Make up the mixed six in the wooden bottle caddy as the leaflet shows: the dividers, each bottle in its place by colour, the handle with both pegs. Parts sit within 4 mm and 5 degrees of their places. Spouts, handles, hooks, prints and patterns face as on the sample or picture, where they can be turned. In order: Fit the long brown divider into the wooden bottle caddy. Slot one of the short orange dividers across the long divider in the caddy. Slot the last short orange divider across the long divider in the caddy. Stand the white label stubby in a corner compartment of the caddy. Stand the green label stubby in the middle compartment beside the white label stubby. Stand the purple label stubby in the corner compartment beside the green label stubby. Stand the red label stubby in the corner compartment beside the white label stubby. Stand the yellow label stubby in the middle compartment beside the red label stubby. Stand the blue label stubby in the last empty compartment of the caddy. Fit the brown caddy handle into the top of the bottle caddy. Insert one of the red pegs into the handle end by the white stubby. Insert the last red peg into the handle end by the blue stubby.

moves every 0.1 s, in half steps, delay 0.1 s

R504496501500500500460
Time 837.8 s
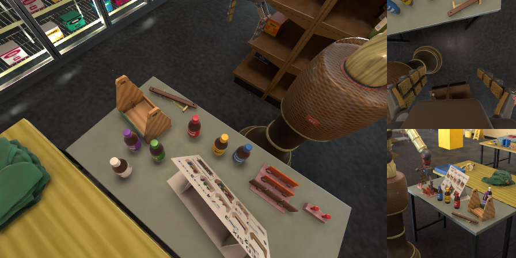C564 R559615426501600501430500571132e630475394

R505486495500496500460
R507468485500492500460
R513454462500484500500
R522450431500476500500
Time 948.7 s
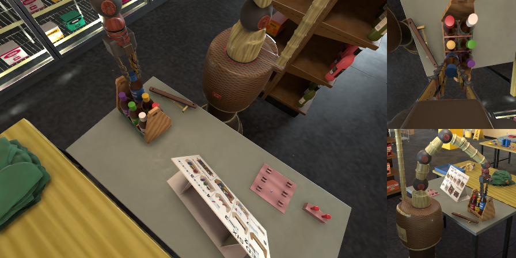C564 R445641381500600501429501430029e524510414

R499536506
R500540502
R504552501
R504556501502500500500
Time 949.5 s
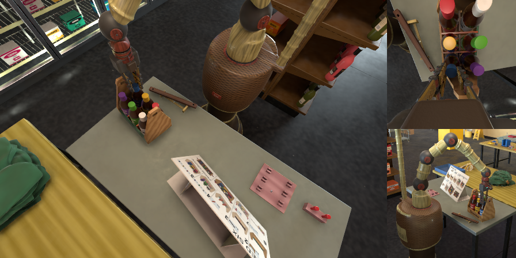C564 R443660381500600502429501430029e515518410

hold
hold
hold
hold
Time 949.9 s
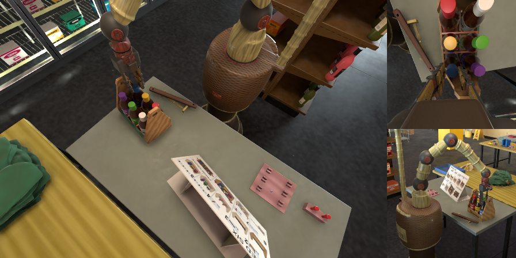C564 R444660382500600501429501430041e514518410

hold
hold
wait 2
R504476501500500500494
R507454504500498498500
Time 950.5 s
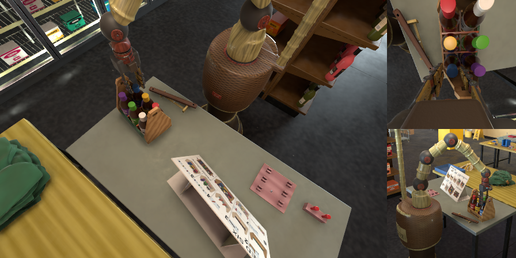C564 R444660382500600501429501430046e514518410

R529432517497492495500
R553432537494484490500
R561458567492480490500
R551496590491478488500
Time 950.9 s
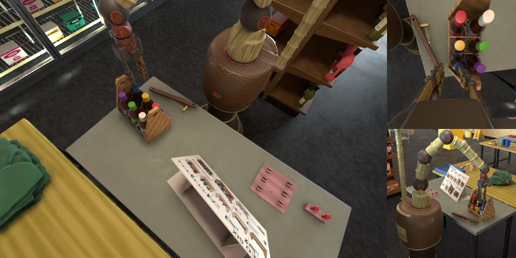C564 R450648386504600499434502425040e522512415

R526544594491478486500
R500574582493478486500
R483600564495478487500
R477604546494478488500
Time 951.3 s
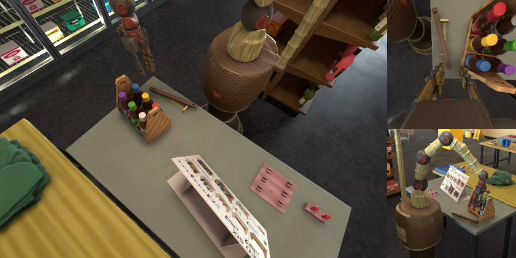C564 R454658404513599494447502416040e519513423

R482604533494480488500
R489598522494482490500
R495578511495486495500
R499552504497490497500
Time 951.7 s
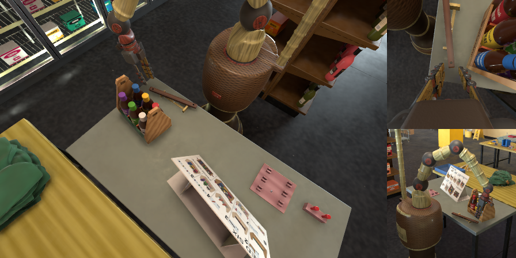C564 R450679410523597492459502409040e500527424

R504524501
hold
hold
hold
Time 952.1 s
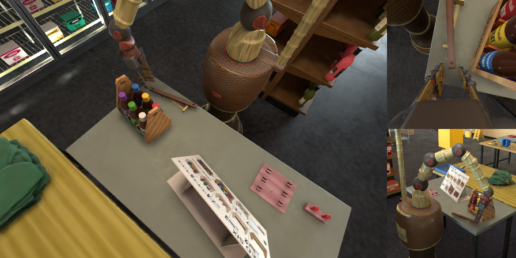C564 R450685410524597491462501408040e495533424

hold
R502510498
R505524497
R507538497
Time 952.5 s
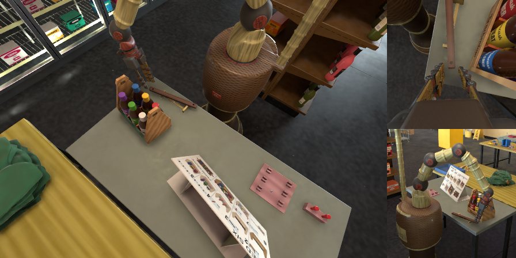C564 R450686410524597491462501408040e495533424

R504538499
R504534501
R504524501500500500460
R504514501
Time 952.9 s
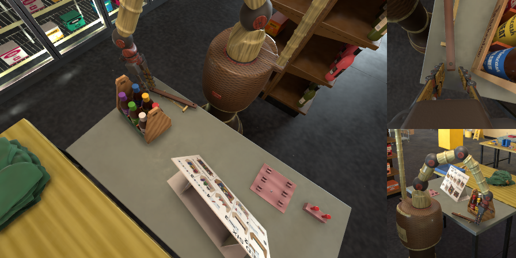C564 R451694409524597491462501408040e491538423

hold
R502498500
hold
hold
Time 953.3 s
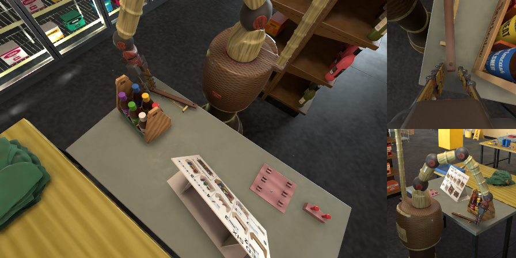C564 R451696409524597491462501408036e490540423

hold
hold
hold
hold
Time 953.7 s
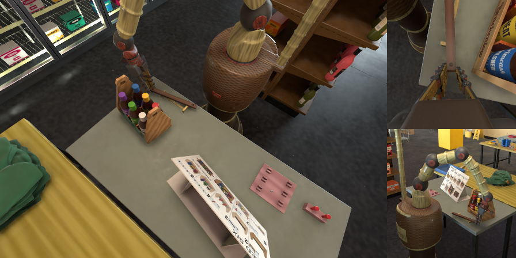C564 R451696409524597491462501408023e490540423

R502478502
R496458507
R482442527500502500500
R466440548500504500500
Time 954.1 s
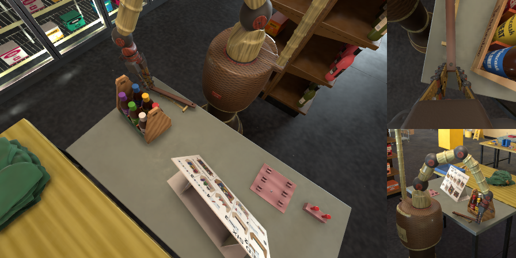C564 R450692410524597491462501408023e492538424

R448442566500508500500
R438444574500512500500
R435450575500514498500
R429450570500514500500
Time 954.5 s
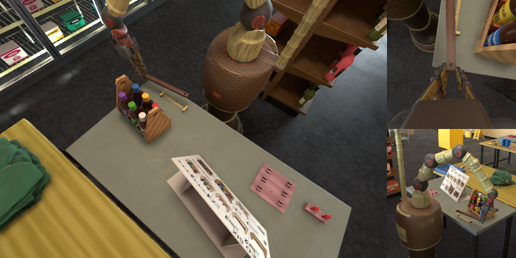C564 R439680424523597489455501410023e493534431

R419454559500512500500
R409460549502512500500
R404466544502512500500
R402470543500514500500
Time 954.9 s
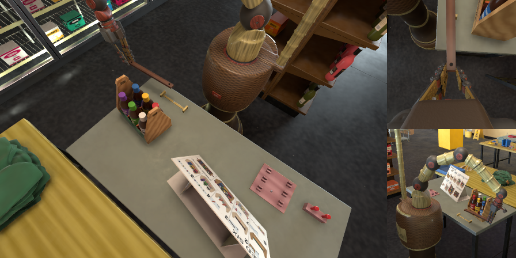C564 R422672436523597488448502415023e488537439

R402468543500514502500
R404466544500514502500
R405464540500512502500
R403460531500512502500
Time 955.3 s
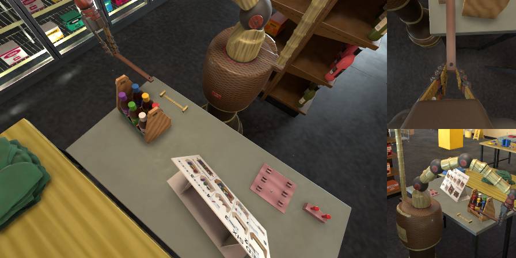C564 R402666445522596486440502420023e480546444

R403456511500512502500
R406450489500512502500
R425450460500512500500
R447454443500512500500
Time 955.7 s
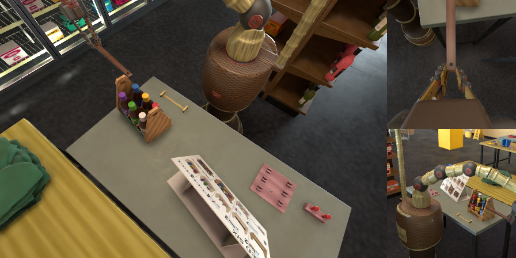C564 R382657447520597484433502426023e470560446

R477466441500508502500
R499476452500504502500
R510486476
hold
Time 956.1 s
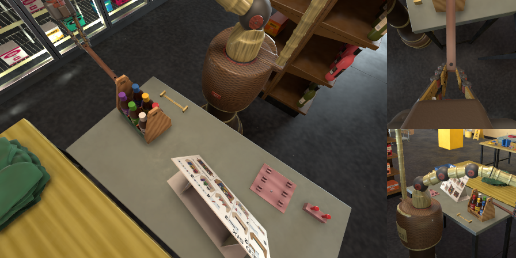C564 R377652436519597483429502429023e467564441

hold
hold
hold
hold
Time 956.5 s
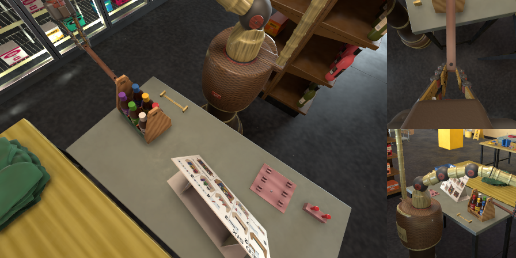C564 R377652436519597483429502429023e467564441

hold
R508494500
hold
hold
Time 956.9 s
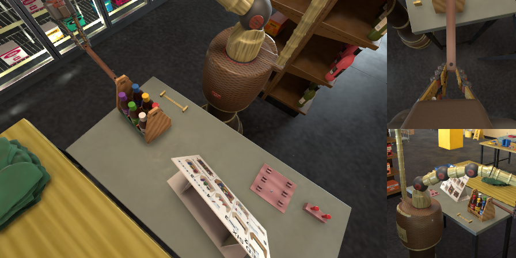C564 R377652436519597483429502429023e467564441

hold
R506496499498498500500
R510496500497496497500
R512498501495496497500
hold
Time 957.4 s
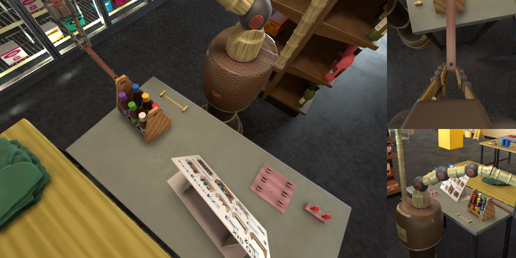C564 R378652436520596483430501428023e467564441

R508498502498498498500
R506496499
hold
hold
